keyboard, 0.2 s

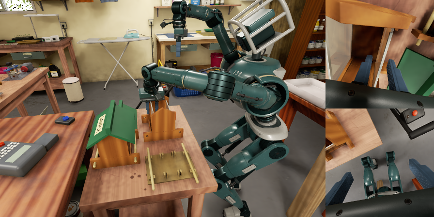R 81 221 994, 0 100 0, 8 0 100, 110. L -59 443 743, -2 99 13, -99 0 -16, 30. Base. Camera 560, -1 50 87, 100 2 0

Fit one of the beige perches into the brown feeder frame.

R> a2 f3 s4 x40 L> r4
